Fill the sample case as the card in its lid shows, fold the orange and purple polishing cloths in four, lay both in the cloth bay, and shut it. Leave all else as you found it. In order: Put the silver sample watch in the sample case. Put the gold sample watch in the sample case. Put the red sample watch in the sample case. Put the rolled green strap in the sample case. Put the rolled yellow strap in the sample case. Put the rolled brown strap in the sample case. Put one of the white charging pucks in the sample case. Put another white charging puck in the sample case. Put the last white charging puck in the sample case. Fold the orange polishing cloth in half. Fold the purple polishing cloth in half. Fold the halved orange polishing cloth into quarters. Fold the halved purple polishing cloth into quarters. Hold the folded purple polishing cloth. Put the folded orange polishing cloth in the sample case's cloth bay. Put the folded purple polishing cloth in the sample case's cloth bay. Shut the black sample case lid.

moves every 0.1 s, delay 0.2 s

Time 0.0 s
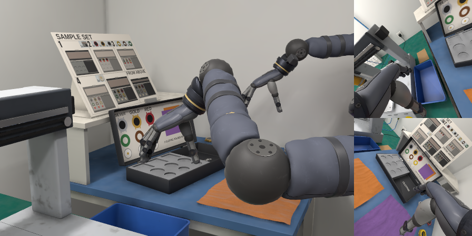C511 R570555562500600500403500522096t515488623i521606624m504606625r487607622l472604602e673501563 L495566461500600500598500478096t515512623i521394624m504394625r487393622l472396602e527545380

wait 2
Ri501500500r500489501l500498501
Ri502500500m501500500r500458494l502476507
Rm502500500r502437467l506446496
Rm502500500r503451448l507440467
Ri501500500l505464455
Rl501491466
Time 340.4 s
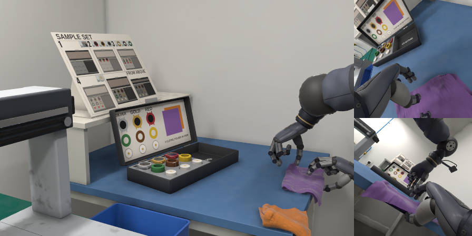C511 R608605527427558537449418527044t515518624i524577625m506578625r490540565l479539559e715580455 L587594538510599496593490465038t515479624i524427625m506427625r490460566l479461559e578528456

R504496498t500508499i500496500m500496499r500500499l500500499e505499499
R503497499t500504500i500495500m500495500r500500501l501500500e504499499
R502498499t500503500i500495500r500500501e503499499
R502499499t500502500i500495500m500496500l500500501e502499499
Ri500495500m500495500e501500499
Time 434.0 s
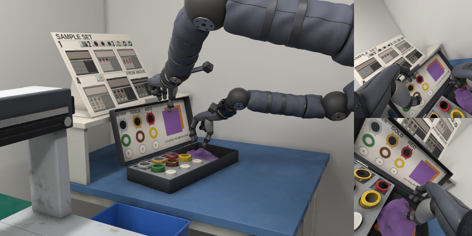C511 R519583572480596519430472566031t515524624i524570626m506570625r490540566l479539559e627551545 L488545547490587548541548422048t515485625i524422625m506422625r490460566l479461559e514481434

R539482505507496509500t500497500i500502500m500502500 L490495533499490504500t500505500i500495500m500495500
R543485506507496509500t500499500m500501500 L489498536499490504500t500501500i499500500m500499500e516504543
R543489505507496509500t500498500i500502500m500502500 L488501538499490505500t500504500i500496500m500496500e516514543
R540493504506495508500t500499500i500501500m500501500 L487504539499491505500t500501500i500499500m500499500e519521544
R537496502505495507500t500498500i500502500m500502500 L489504534500491504500t500503500i500497500m500497500e519523540
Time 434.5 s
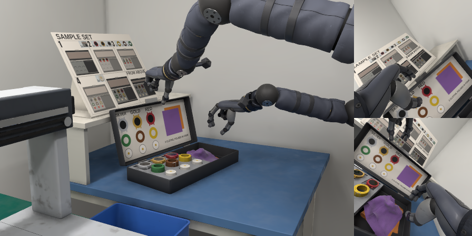C511 R539573575464588530432453556036t515521624i524572626m507572625r490540566l479539559e652558553 L481543565475586544550551430056t515489624i523418625m506418625r490460566l479461559e523480456

R537497502505496506500t500499500i499500500m500501500 L491505525500492504500t500501500i500499500m500499500e515524529
R536497501505496506500t500498500i500501500m500502500 L494512515500494503500e508527518
R533498500504496506500t500499500m500501500 L495521507t500499500i500501500m500501500e503529509
R529499499504497505500t500499500i500502500 L495525502t500497500e500528504
R526500500503498504500t500499500i500501500 L495523502t501491500i500504500m500504500r500500499l500499499e500527502
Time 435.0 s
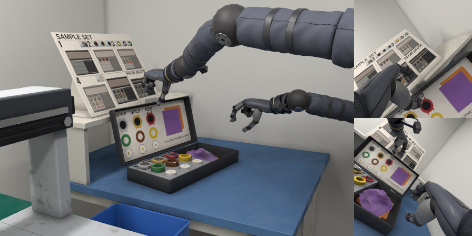C511 R557571576451580534434440546040t515519624i524574626m507575626r490540566l479539559e677559555 L477548577466585540556553436060t515490624i524416625m506416625r490460566l479461559e530493470

R518501500502498503500 L497516502t500497500i500501500m500501500r499500500l500499500e500520502
R508500501 L499507501t500492500i500505500m500505500r500500499l501500499e501509501
Lt500502500i500502500m500501500r500500501l501500501e500502500
Li500501500m500501500
Ll500500501
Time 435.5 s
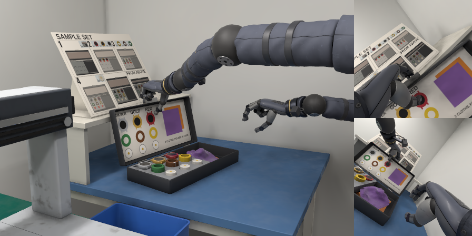C511 R565571576446577535436436542041t515519624i524575626m507575626r490540566l479539559e687559554 L475555578466585540555553436047t515483624i523420625m506420625r490460565l479461559e530501470

hold
Lt500499500i500501500m500501500
L501499500t500497500
L502498499t500491499i500504500m500504499r500500498l500500499e497502498
L503497497t500498500i500501500m500501500r500500499l501500500e494501494
L504497496500500501500t500493499i500505499m500504499r500500498l500500499e493500492
